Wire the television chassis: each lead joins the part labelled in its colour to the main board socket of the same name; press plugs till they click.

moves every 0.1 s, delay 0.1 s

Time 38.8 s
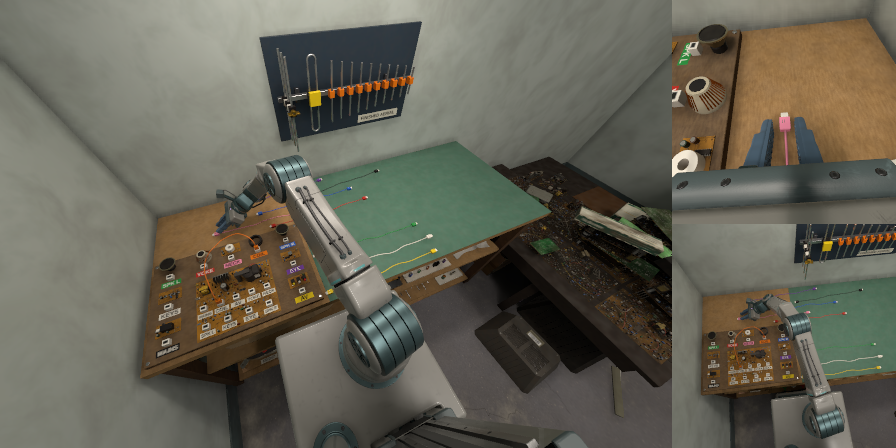C551 R381680383427562470462501593023e471587353

R494511498
R497507499
R498504499
hold
hold
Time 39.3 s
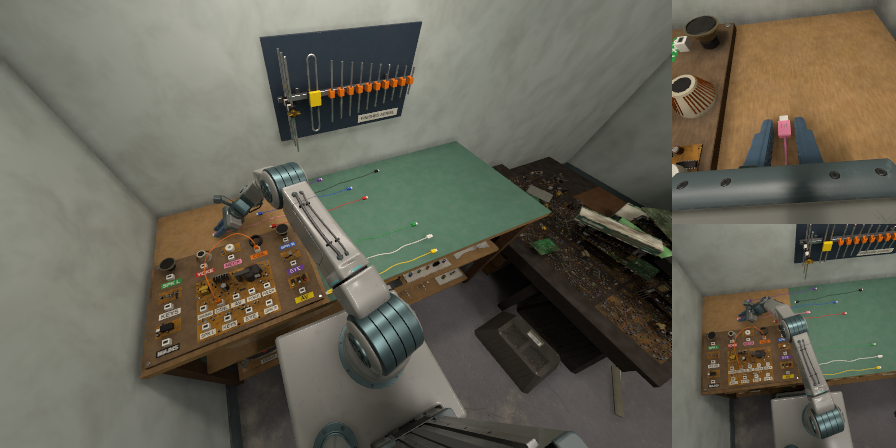C551 R379683382427562470463501593023e470590353

R500500500500500500477
hold
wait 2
R500499500
R500496500
R500492500
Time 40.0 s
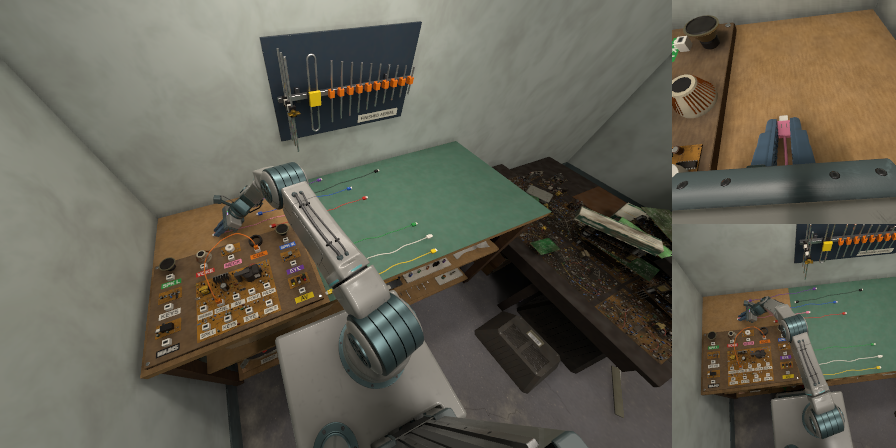C551 R379683382427562470463501593013e470589352

R501487500
R501484500
R500484500
R500489500
R500494500
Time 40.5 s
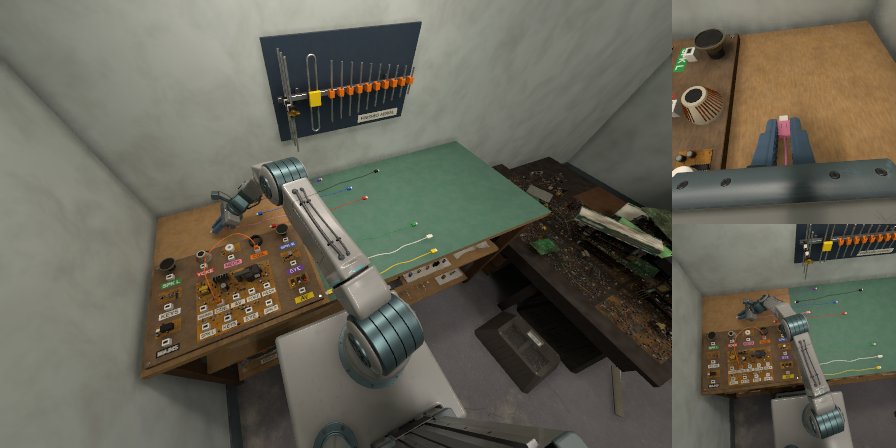C551 R379677382427562471463501593013e470584351

hold
R500499500
hold
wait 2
R498496501503499499500
R496492503506498499500
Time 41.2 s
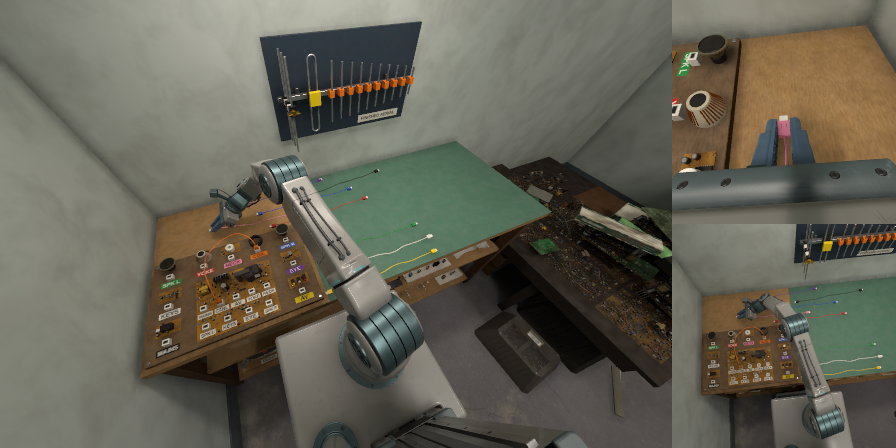C551 R378675383428563471462499593013e470584351

R492484506511496499500
R491479510515494498500
R488474511518493498500
R487474511519492497500
R487474512519492497500
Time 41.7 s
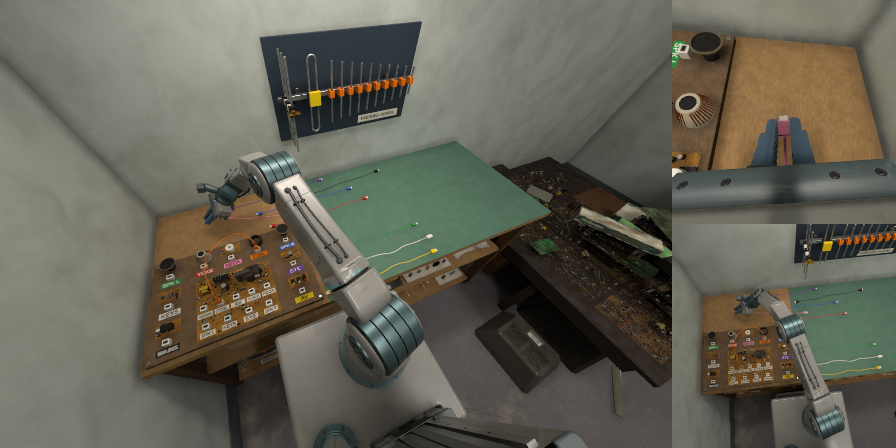C551 R374665387432571481453478586013e466577345

R487473512519492497500
R488474510519492496500
R491477508518491495500
R497483502518491495500
R505490494518491495500
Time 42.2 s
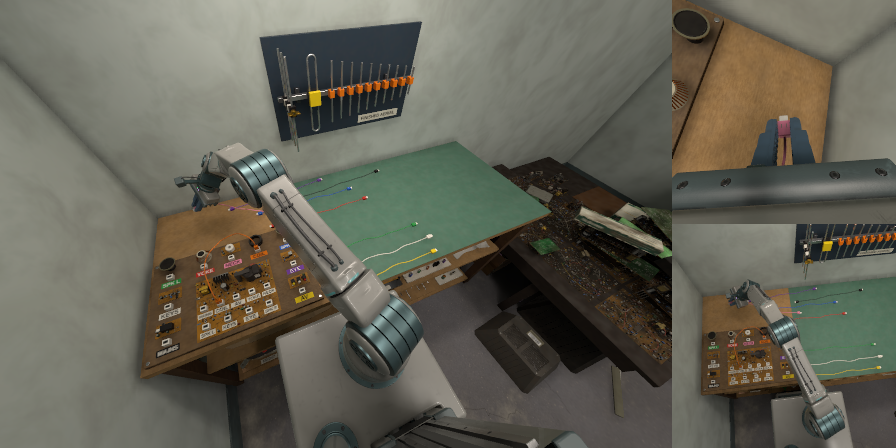C551 R369653391440580496438456564013e462572337

R513495485518491495500
R519498480517490494500e503466475
R521500477517490493500e504467474
R522500477517490493500e505469474
R522500476517490492500e506472475
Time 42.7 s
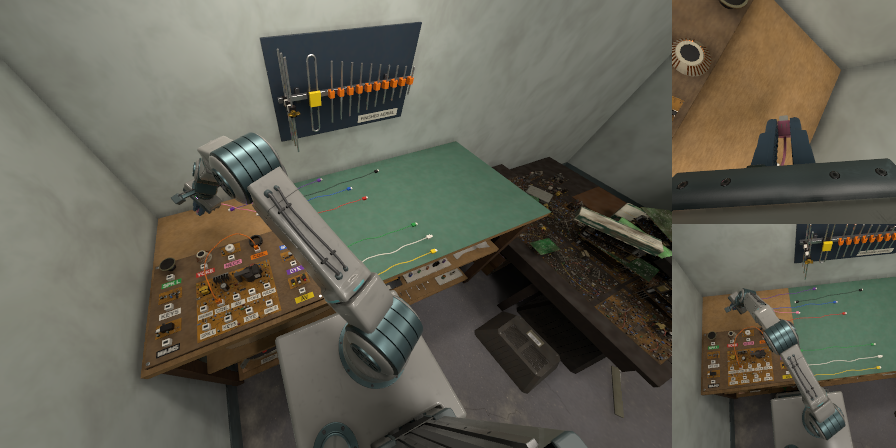C551 R377653382446584510425447540013e464556326

R522499476516490492500e505475474
R521499476516490491500
R521500476516490491500
R521500476516490491500
R522500477515490490500
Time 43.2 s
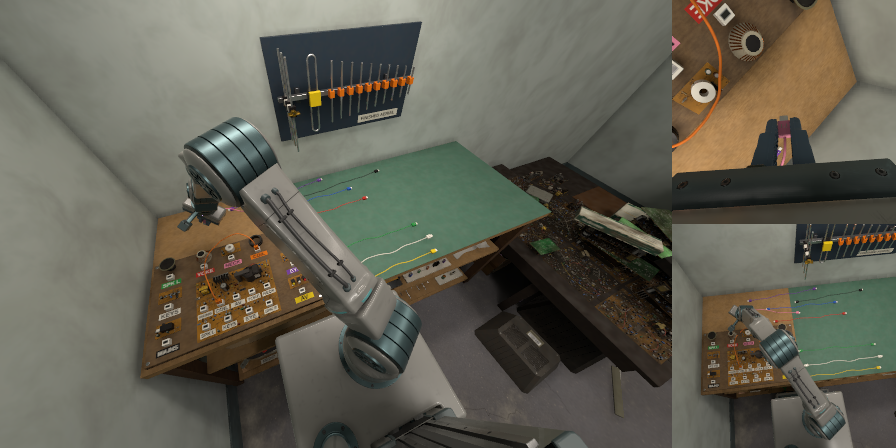C551 R388652370455586526413451510013e466544312

R522501477515490490500
R522504476515490489500
R521507477514490489500
R520510478514490488500
R518515481514490488500
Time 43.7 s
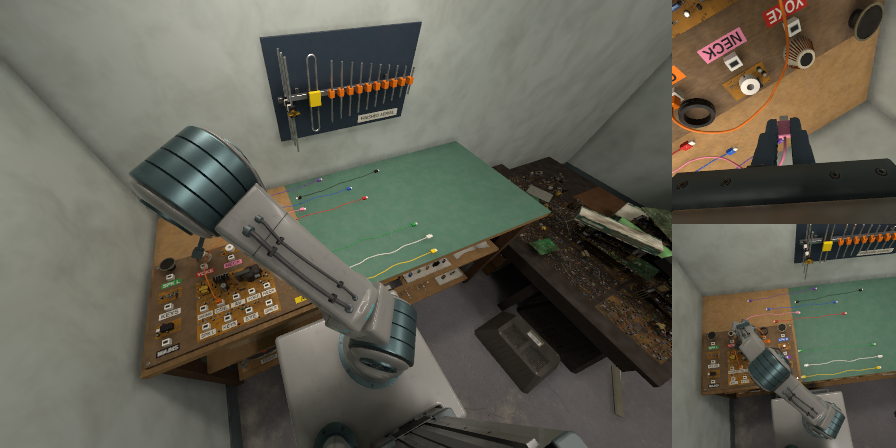C551 R399654359465585540406469483013e463540293

R515520483514490488500
R511525487513491488500
R508527490513491488500
R506526493511492489500
R504524496508494492500
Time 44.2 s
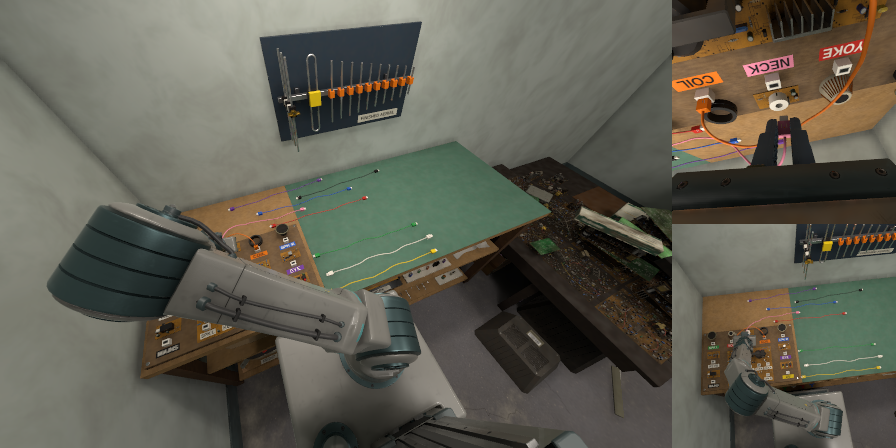C551 R405666353474580554407494463013e451550274

R502518498505497495500
R501511499
R500505499
hold
hold
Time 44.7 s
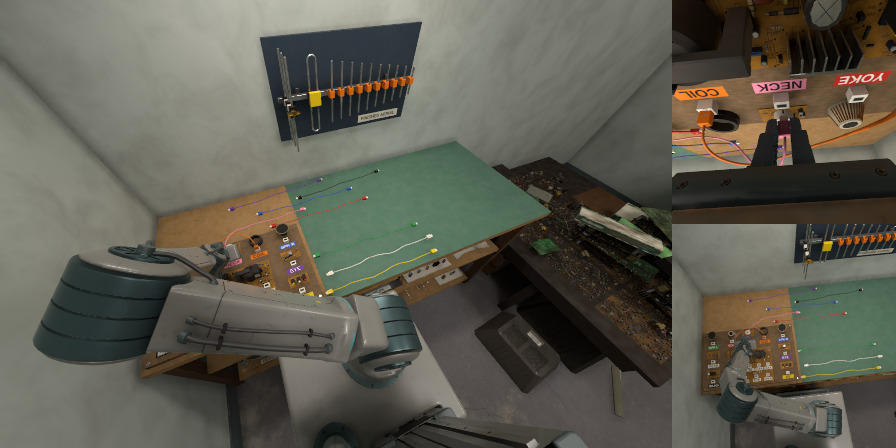C551 R405671353476579557408500461013e446556271

hold
R501504500500499499500
R502508500
R501509499500499499500
R501506499
R500505500
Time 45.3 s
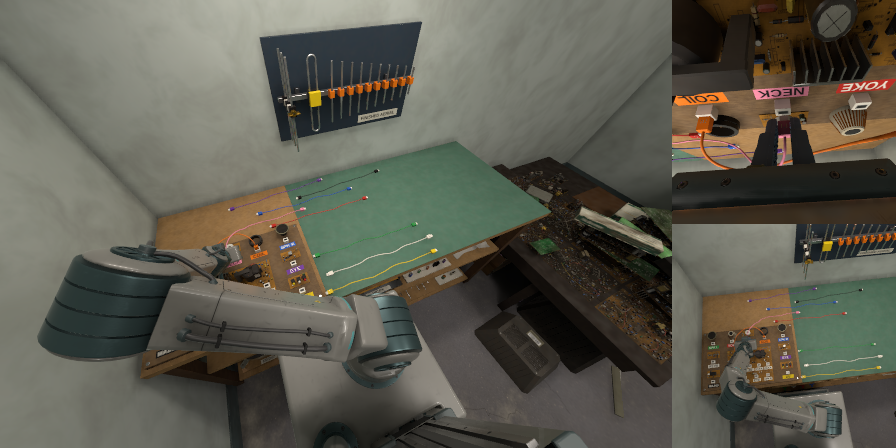C551 R406674352476579556409501460013e445558271

R501507501
R500508500499500499500
R500509501
R500512500498500499500
R500513500498500499500
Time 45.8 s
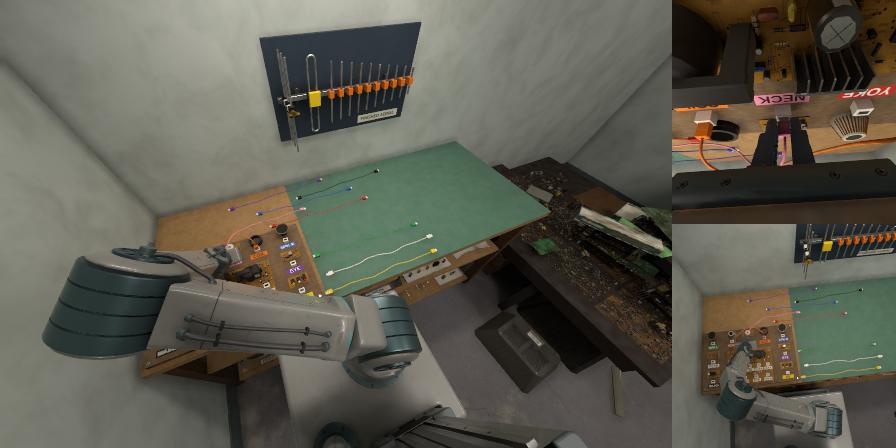C551 R405676353476579556409501460013e444559272

hold
R500508500
R500503500499500499500
R500499500
R500498500500500500500
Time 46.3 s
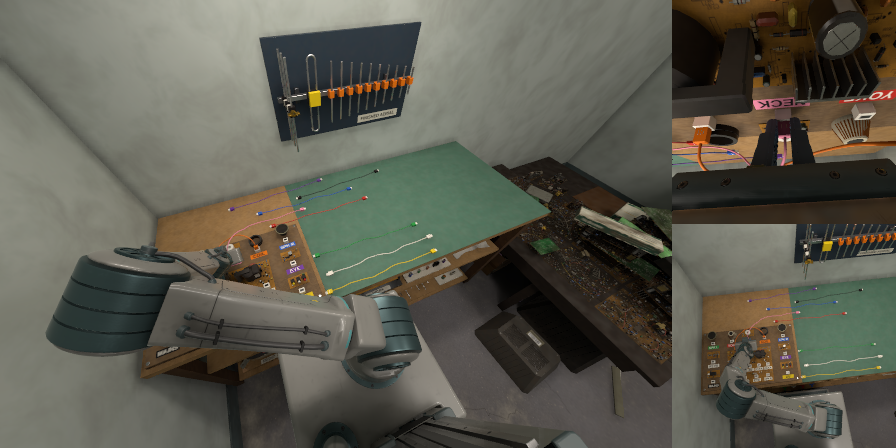C551 R406677352476579556408501460013e444559272

hold
hold
R501498500500500500510
hold
hold
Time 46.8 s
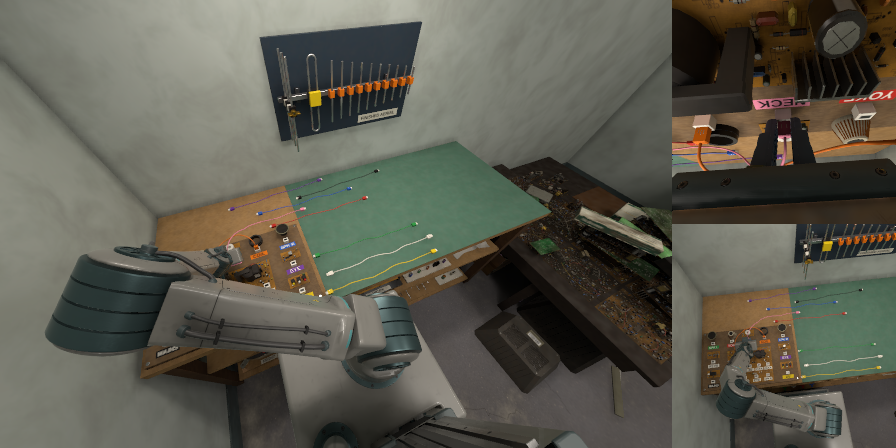C551 R406676353476579556408501460023e444559273

hold
R500500499
R502496497
R504490494500499499500
R507481491499497496500
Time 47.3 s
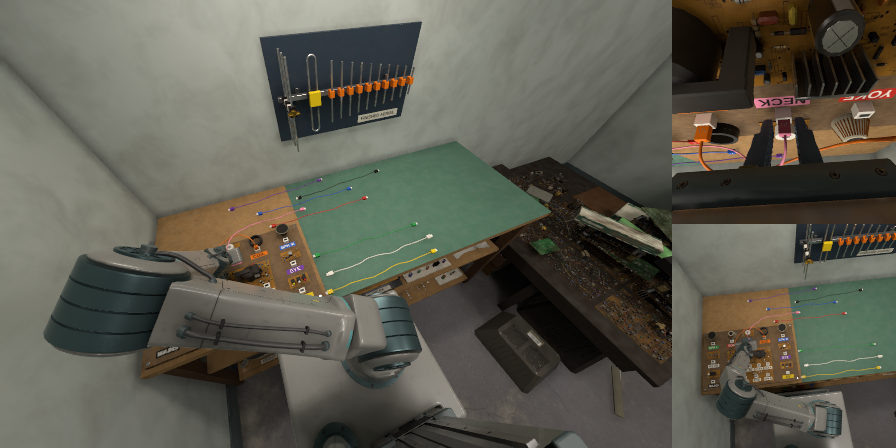C551 R406675352476579556408501460023e446557271

R509473491497495493500
R510469497495493489500
R510469505494490486500
R511472513493489484500
R513476519493489484500
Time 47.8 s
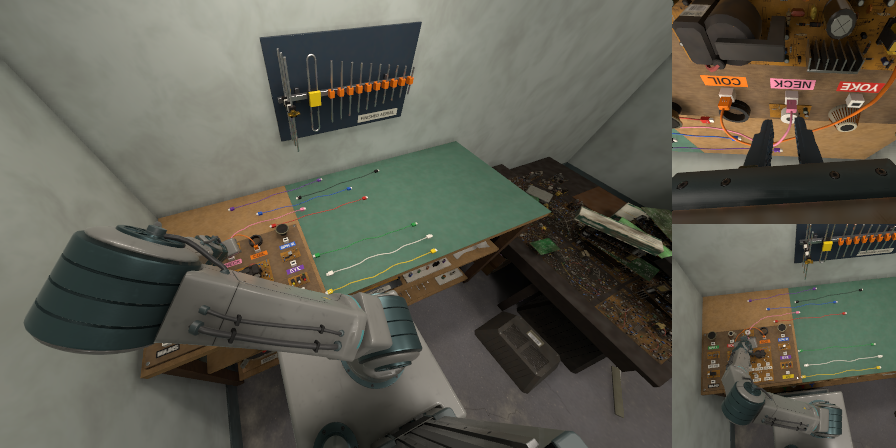C551 R411660351485587546417514446023e456545275

R515483523493489484500
R516488526493489484500
R517493527493489484500
R518495528493488484500
R519498528493488484500
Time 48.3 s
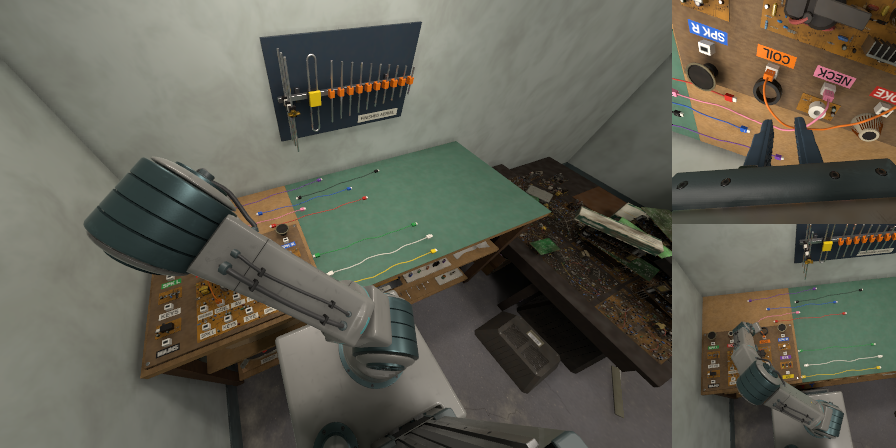C551 R418655362501594535433527431023e460542291

R518499529493489484500
R518500529493489484500
R518500528493489484500
R519500528493489484500
R518500528493489484500
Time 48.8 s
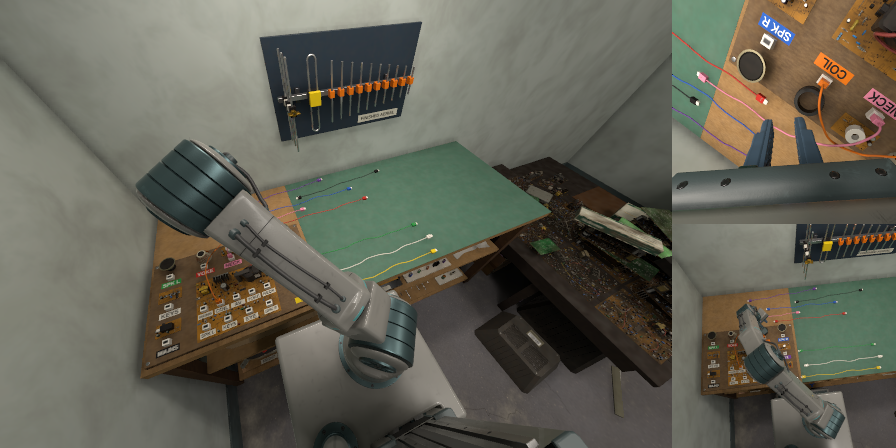C551 R427654376522594525457532416023e458549305

R518500529493489484500
R518501528493489484500
R518502528494488484500
R518504528494488484500
R518506528493489484500
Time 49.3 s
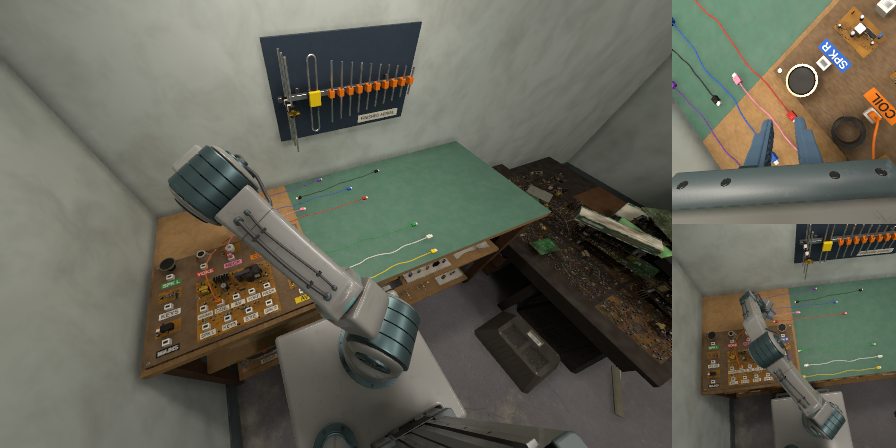C551 R436655391543588521484530406023e454560317

R518508527493489484500
R517510526493489485500
R516513525493488485500
R515516524493488484500
R515519523494489484500
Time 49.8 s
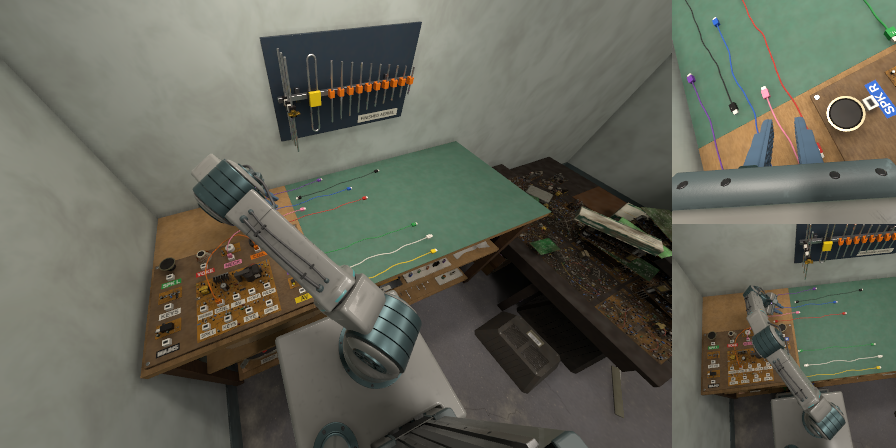C551 R444660404561576521510518402023e451576328

R515521521494489484500
R514522519494489485500
R512522515495491488500
R510519511496493491500
R508513507498496495500
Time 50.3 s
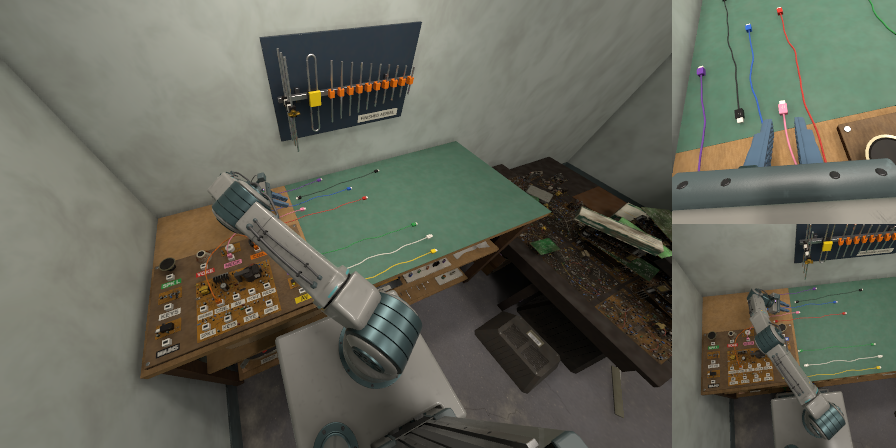C551 R451670414574562525530504405023e450592334

R505509503499498497500
hold
R501502500
hold
hold
R506503502
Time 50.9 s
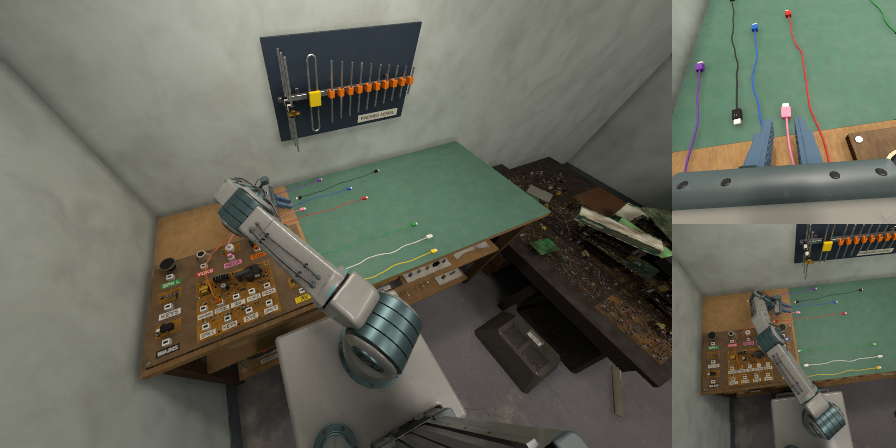C551 R453673415576559527532501405023e450595335

R513507504500500501500
R520513506e502501503
R523516507499500501500
R519516506
R513514504
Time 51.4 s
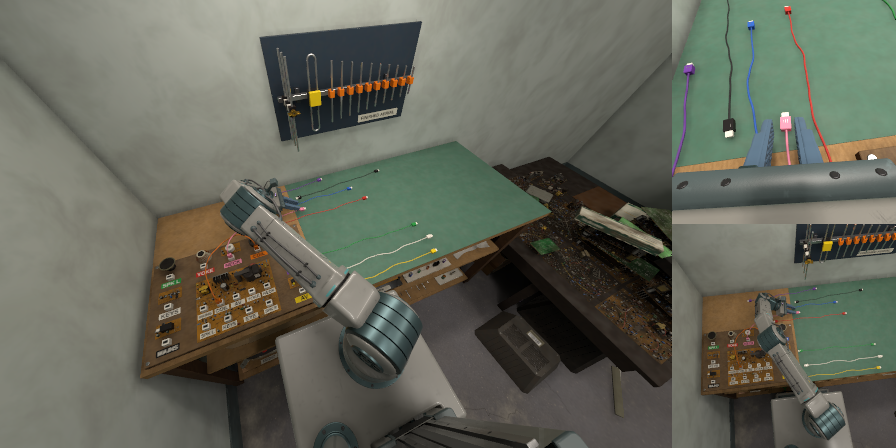C551 R462680418576560526532500405023e451595337

R506511501
R503508501
hold
hold
hold
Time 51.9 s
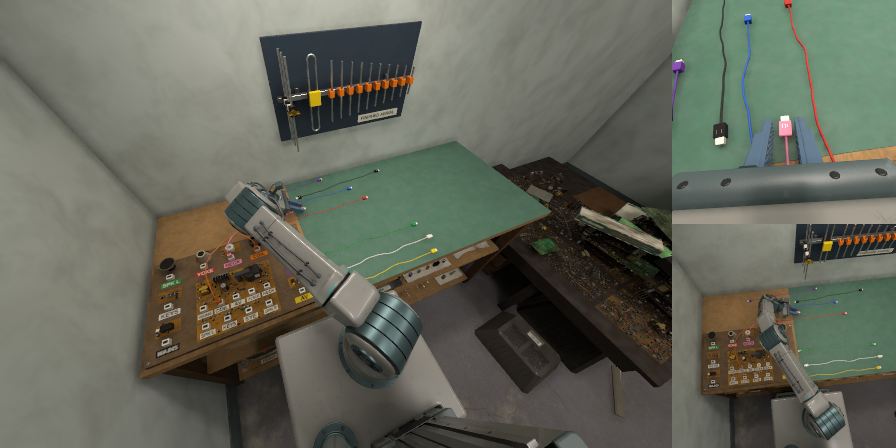C551 R463683418575560526532500405023e452597338

R500500500500500500477
hold
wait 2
R500498499
R500494499
R500489500
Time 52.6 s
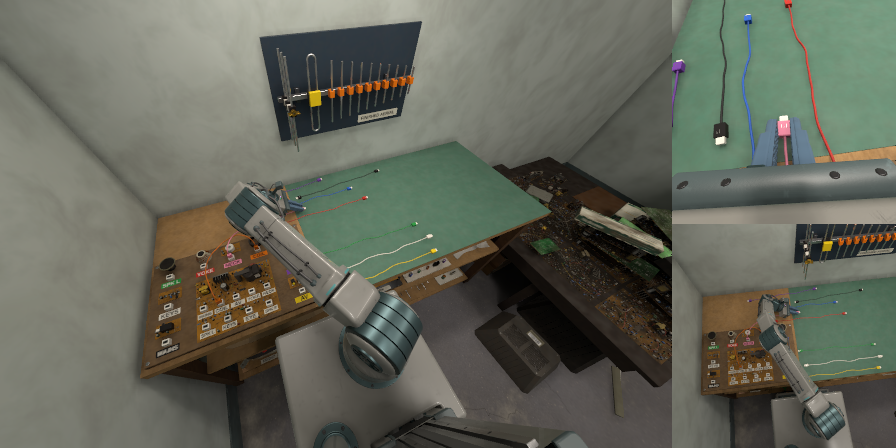C551 R463682418575560526532500405013e451596338

R501485500
R500485500
R500487500
R500491500
hold
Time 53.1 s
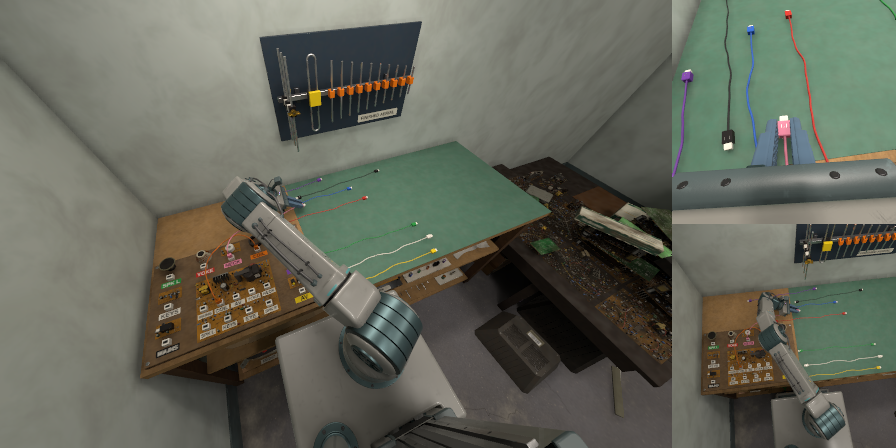C551 R463676418575560526532500405013e452592337

hold
hold
R499498498501501502500
R498495495502502506500
R496491491503503511500
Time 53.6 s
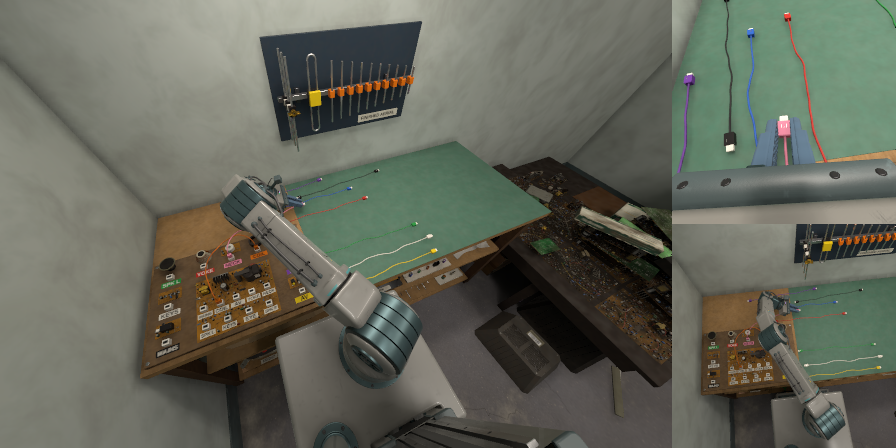C551 R463674417574562526531502405013e452589336

R495488488504505515500
R493486486504506518500
R493485485505506519500
R493485484505507519500
R493485483505508518500
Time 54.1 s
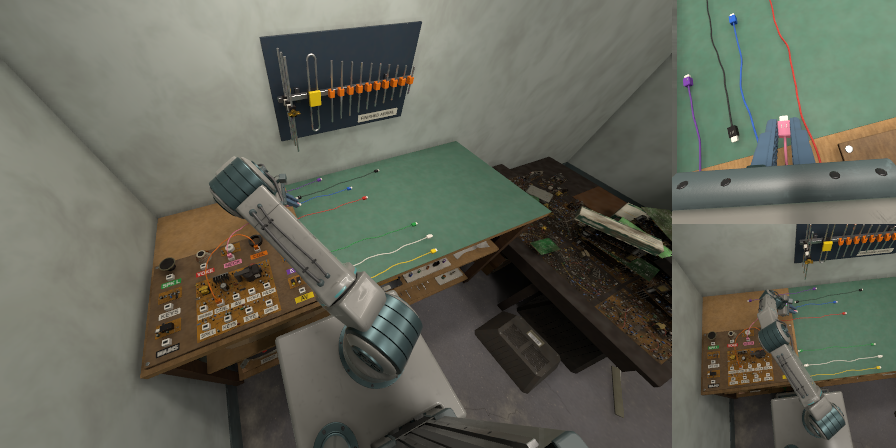C551 R459667410553581525517519403013e457569331

R492484483504508518500
R492484483504508518500
R492484482504509518500
R492485481504510518500
R490485480504510518500
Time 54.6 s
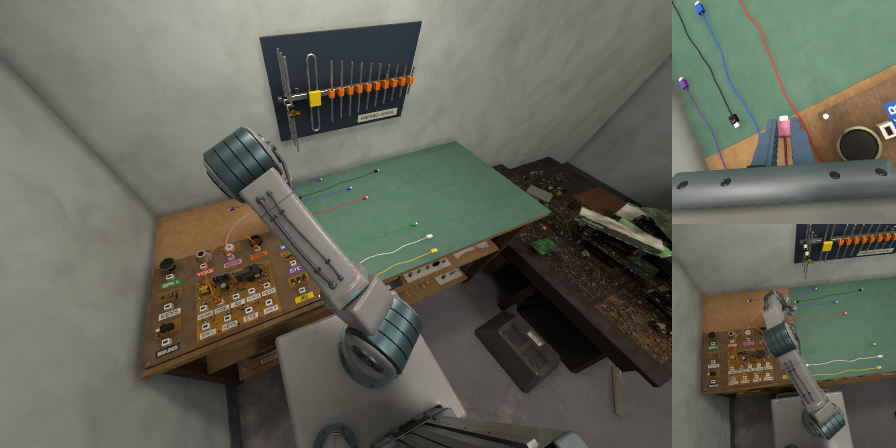C551 R456660401532591525497528404013e466552323

R490486479503510518500
R490487478503510517500
R490488478503511516500
R491491480503509513500
R493495485502507510500
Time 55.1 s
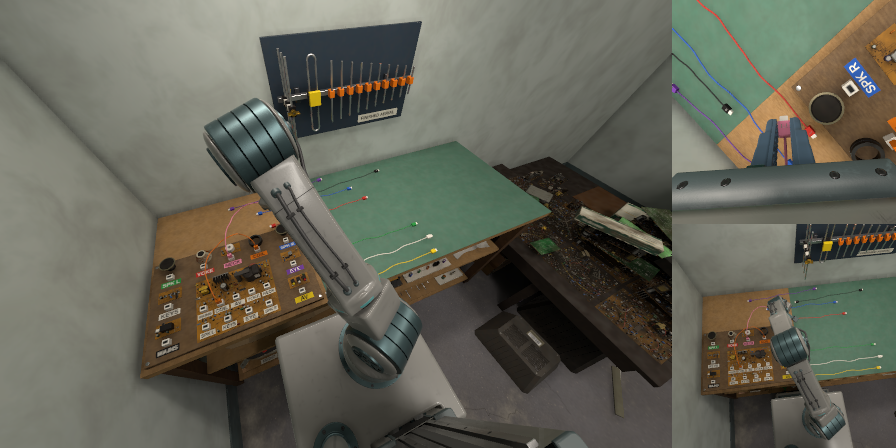C551 R451654391510596527472529409013e475539316

R496498492
hold
hold
hold
hold
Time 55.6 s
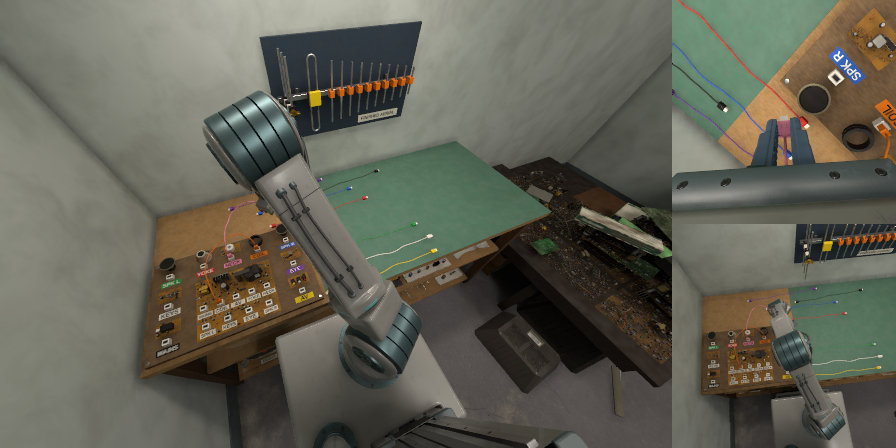C551 R450654389507596528468528410013e476538314

hold
hold
B497500500
B485500500
B469500500
B453500501
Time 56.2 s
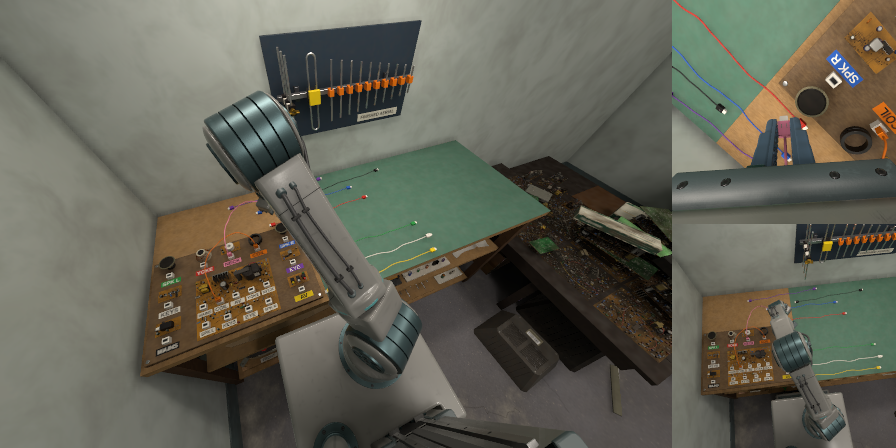C551 R450654388507596527468528409013e476538313

B446500501
B447500501
B457500500
B472500500
hold
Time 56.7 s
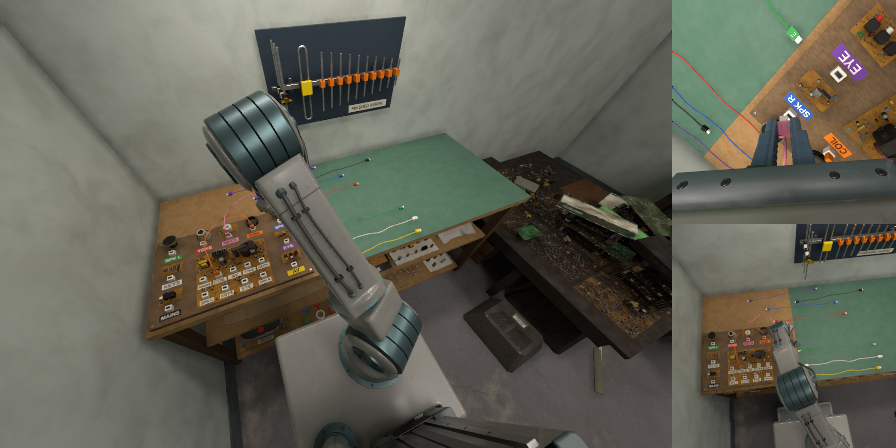C551 R450653389507596528468528410013e475538315

hold
R500501501
hold
hold
hold
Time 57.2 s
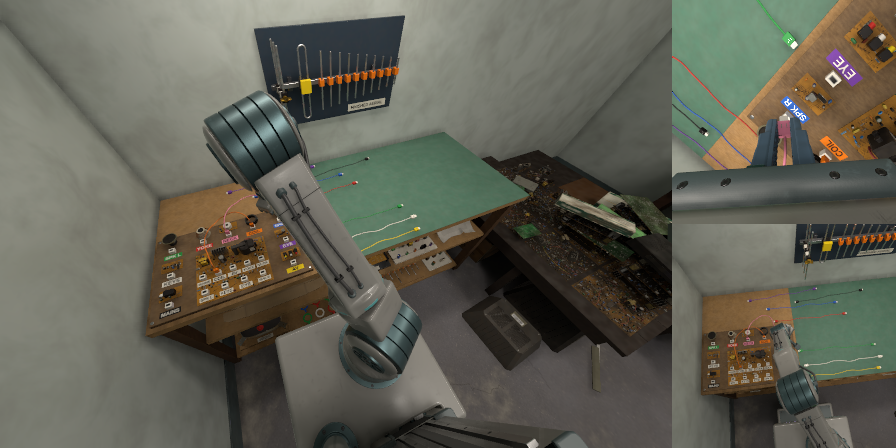C551 R450653389507596528468528410013e476538314

R498499496501502502500
R496497490501505504500
R492495481503508508500
R488496475504511511500
R486497470504514513500
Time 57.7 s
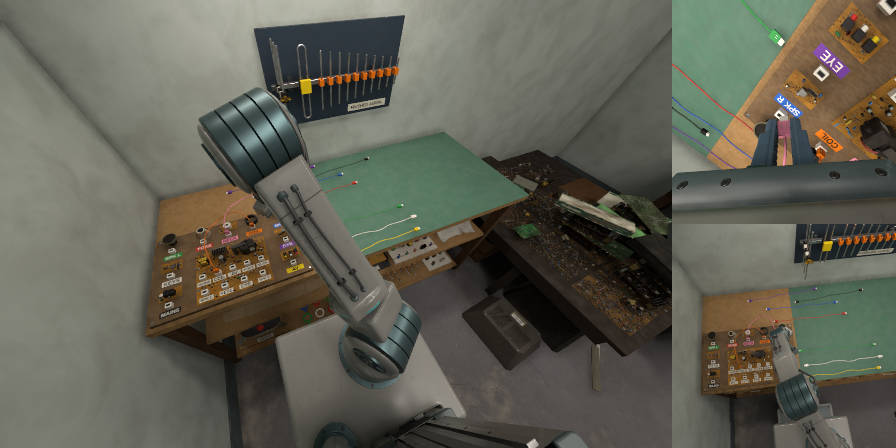C551 R447652382500595531456528415013e477535308

R485498467504515513500
R485500466504515514500
R485501466505515514500
R486505467505515514500
R485508468505514514500
